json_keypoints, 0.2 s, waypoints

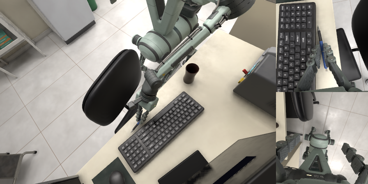R 481 27 373, 0 0 -100, 0 -100 0, 116. L 706 402 42, 48 5 -88, 8 -100 -2, 9. Camera 765 576 707, -21 -39 -90, -70 70 -14
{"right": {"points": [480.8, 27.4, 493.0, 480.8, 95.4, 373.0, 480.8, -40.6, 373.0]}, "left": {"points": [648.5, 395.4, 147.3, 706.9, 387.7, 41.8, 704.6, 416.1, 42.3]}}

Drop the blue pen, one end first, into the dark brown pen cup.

{"right": {"points": [480.7, 27.5, 493.0, 480.8, 95.5, 373.0, 480.7, -40.5, 373.0]}, "left": {"points": [645.6, 398.5, 177.2, 694.6, 398.4, 67.2, 694.7, 418.4, 69.1]}}
